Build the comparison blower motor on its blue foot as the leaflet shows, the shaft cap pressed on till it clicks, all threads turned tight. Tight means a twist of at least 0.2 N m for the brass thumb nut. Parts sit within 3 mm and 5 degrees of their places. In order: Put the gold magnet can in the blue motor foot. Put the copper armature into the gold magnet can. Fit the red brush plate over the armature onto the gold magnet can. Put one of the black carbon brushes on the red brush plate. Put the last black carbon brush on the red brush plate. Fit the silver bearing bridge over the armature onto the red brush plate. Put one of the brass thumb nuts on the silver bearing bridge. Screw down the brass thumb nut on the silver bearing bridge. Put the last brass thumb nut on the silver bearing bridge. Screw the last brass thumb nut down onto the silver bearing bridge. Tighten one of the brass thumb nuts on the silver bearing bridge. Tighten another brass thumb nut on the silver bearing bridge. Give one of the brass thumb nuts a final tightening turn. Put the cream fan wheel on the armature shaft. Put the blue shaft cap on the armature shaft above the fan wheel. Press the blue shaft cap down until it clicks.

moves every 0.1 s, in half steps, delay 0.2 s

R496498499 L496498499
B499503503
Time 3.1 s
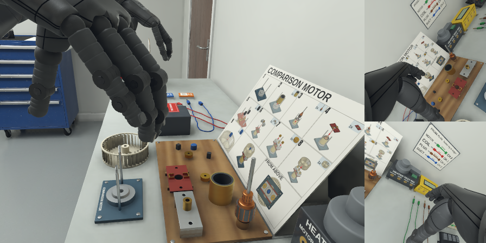C523 R485520299500600500598500482081t513490603i518589604m503590605r489590602l476588586e419466240 L482525400500600500402500519081t513510603i518411604m503410605r489410602l476412586e393499435

B498511510
B496523521
R498498508 B493534531
B491543539
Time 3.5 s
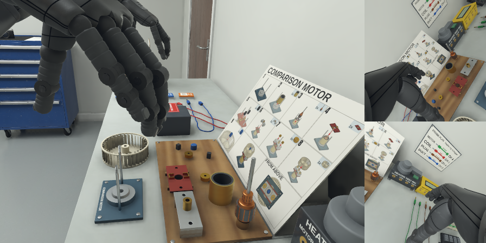C523 R486520302500600501599500483081t513490603i518589604m503590605r489590602l476588586e420466243 L480524404500600500401500517081t513510603i518411604m503410605r489410602l476412586e391499438

B489550545
B488554549
B487555551
B488554551
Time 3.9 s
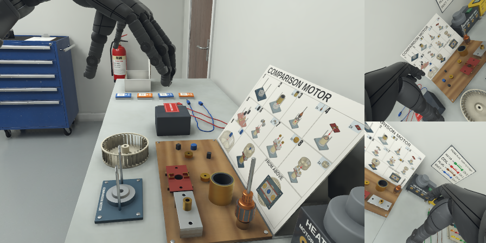C523 R485520337500600500600500495081t513490603i518589604m503590605r489590602l476588586e427466266 L468525438500600500400500505081t513510603i518411604m503410605r489410602l476412586e377499457

B489551548
B490546542
L500498494 B492538535
B494528526
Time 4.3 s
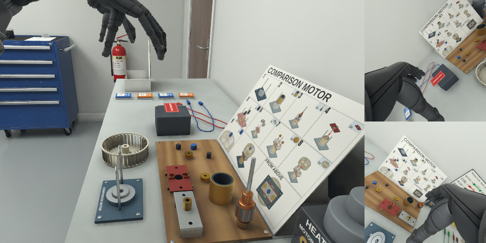C523 R479520378500600500600500510081t513490603i518589604m503590605r489590602l476588586e432466299 L447525474500600499400500490081t513510603i518411604m503410605r489410602l476412586e355499480

B497517516
hold
hold
hold
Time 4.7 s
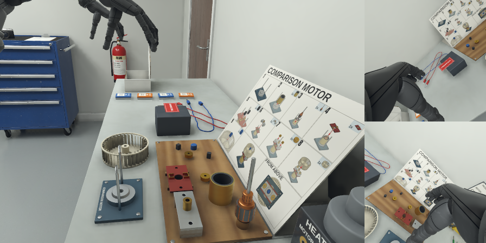C523 R474519395500600499599500516081t513490603i518589604m503590605r489590602l476588586e433466316 L436525490500600499401500484081t513510603i518411604m503410605r489410602l476412586e341499491

hold
hold
hold
hold
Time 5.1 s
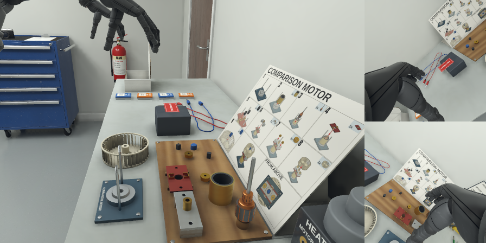C523 R475520394500600500599500516081t513490603i518589604m503590605r489590602l476588586e433466317 L437525488500600500401500484081t513510603i518411604m503410605r489410602l476412586e341499491

hold
hold
hold
Ri501500500r500489501l500497502
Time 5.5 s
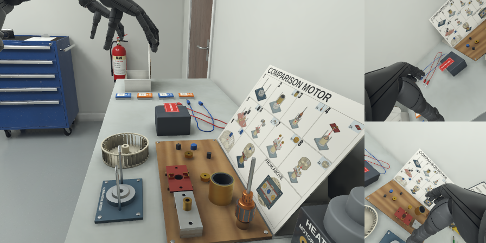C523 R475520395500600500599500516081t513490603i518589604m503590605r489590602l476588586e433466317 L437525489500600500401500484081t513510603i518411604m503410605r489410602l476412586e341499491

Rm501500500r500467495l501480506
Ri502500500m502500500r501448473l505453495
Rr502456458l506448471
Rr502478460l504467461
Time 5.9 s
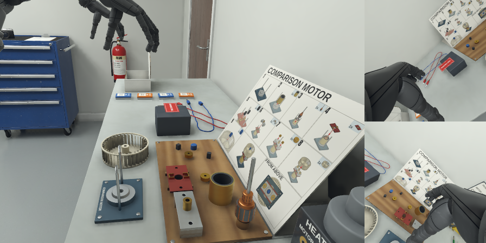C523 R475520395500600500599500516081t513490603i519589604m504590605r489567601l477576591e433466317 L437525489500600500401500484081t513510603i518411604m503410605r489410602l476412586e341499491

Rl501491469
Rl500502488
Rr500500498l500501496
R496500501502500501500r500500499l500500498
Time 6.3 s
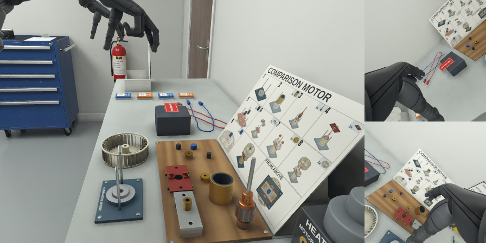C523 R475520395500600500599500516081t513489603i520589604m505590605r492534557l482532553e433466317 L437525489500600500401500484081t513510603i518411604m503410605r489410602l476412586e341499491

R490504505508502509500
R480512515517506520500
R468518527531512535500e521518494
R455520542545518550500e526524492
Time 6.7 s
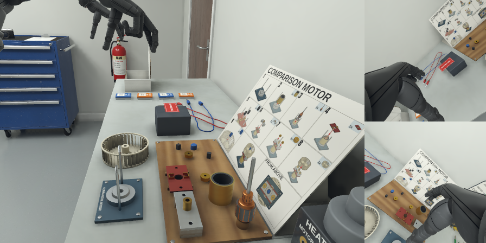C523 R474520396497600502599502516081t513489603i520589604m505590605r492534556l482533550e433466317 L437525489500600500401500484081t513510603i518411604m503410605r489410602l476412586e341499491

R444514555556526567500e534532486
R434500567567534585500e544542483
R433480575574544602500e549554478
R439452577580554621500e553564473
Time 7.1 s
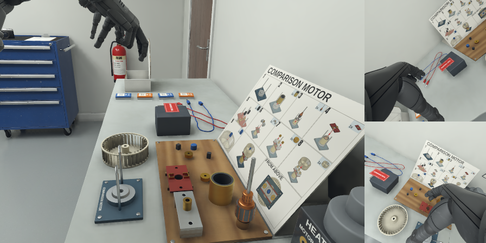C523 R466523404471591528596528509081t513489603i520589604m505590605r492534556l482533550e437469316 L437525489500600500401500484081t513510603i518411604m503410605r489410602l476412586e341499491

R459424573581562638500e556574470
R490396562582570655500e555582466
R534376545579578671500e554590463
R586370520574582686500e550596462
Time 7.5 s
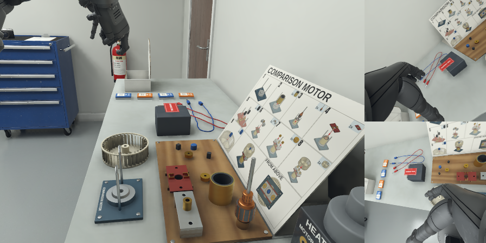C523 R456514419441536573559580509081t513489603i520589604m505590605r492534556l482533550e445478312 L437525489500600500401500484081t513510603i518411604m503410605r489410602l476412586e341499491

R642378492570582698500e544598462
R691406464567584705500e535594463
R733446437562586710500e527586469
R757498416557588710500e520570477
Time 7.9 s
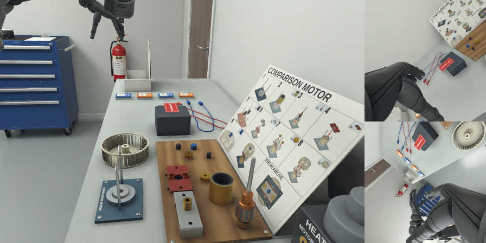C523 R471490423490456589472588540081t513489603i520589604m505590605r492534556l482533550e453492306 L437525489500600500401500484081t513510603i518411604m503410605r489410602l476412586e341499491

R759550397552592708500
R738598384547598703500
R697632375540600694500e506516506
R642648374533598681500e504506512
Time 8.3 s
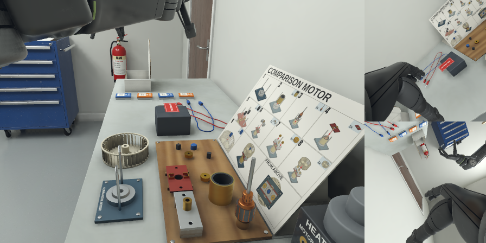C523 R516490410580477556444507582081t513489603i520589604m505590605r492534556l482533550e456503302 L437525489500600500401500484081t513510603i518411604m503410605r489410602l476412586e341499491

R584648380527594667500e501494515
R534634391524586653500e499486516
R495614406519578635500e498482518
R471590423516568619500e498482518
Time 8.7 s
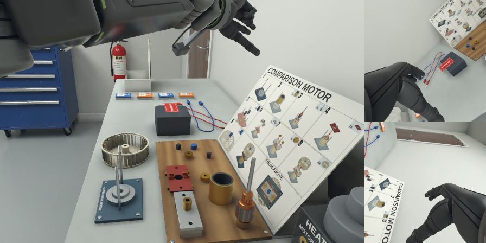C523 R540517389578561512514463592081t513489603i520589604m505590605r492534556l482533550e457505303 L437525489500600500401500484081t513510603i518411604m503410605r489410602l476412586e341499491

R456566441511558601500e498484518
R451546457509546583500e499488516
R456530469507536563500e500492513
R465516478505524544500e499494508
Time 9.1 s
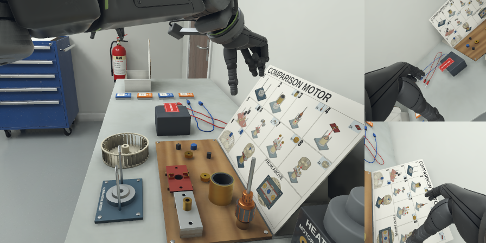C523 R534533376526597499566483573081t513489603i520589604m505590605r492534556l482533550e457502305 L437525489500600500401500484081t513510603i518411604m503410605r489410602l476412586e341499491

R479508487502514526500
hold
hold
hold
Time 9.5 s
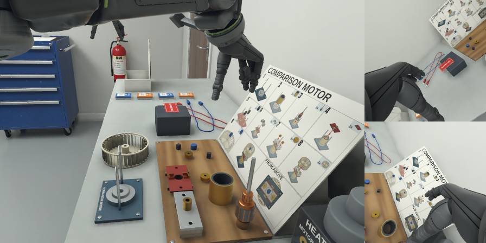C523 R529536373502600500577498563081t513489603i520589604m505590605r492534556l482533550e456501306 L437525489500600500401500484081t513510603i518411604m503410605r489410602l476412586e341499491

hold
R497498497
R497510497t500505501i500495501m500495500
R499532497
R499562497m500495500
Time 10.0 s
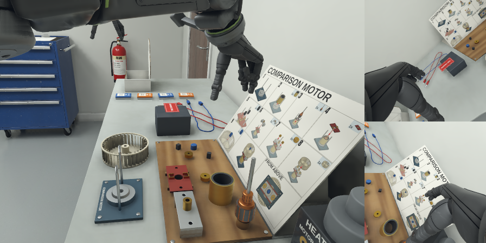C523 R528536373500600500578500563081t513490603i520589604m505590605r492534556l482533550e456501306 L437525489500600500401500484081t513510603i518411604m503410605r489410602l476412586e341499491

R501586498t500507501i500497500m500498500r500500499
R501602498t500501500i500499500e511542493
R501608498e510544495
R499610497i500501500e511544499
